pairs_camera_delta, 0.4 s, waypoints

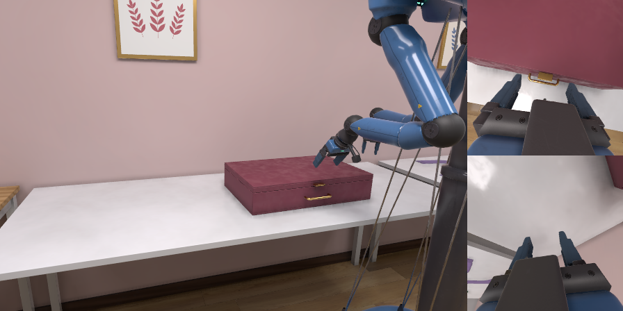R 767 -24 1765, 2 87 50, -96 -12 25, 55. L 386 29 1297, -24 62 75, 93 -7 35, 93. Base. Camera 566, 2 -97 -25

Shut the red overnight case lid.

R: position x=+0 y=+0 z=+0 | L: position x=+0 y=-11 z=-3 rotation rx=-2.2 ry=+0.2 rz=-0.8 | base forward=+0 left=+0 turn_left=+0.0
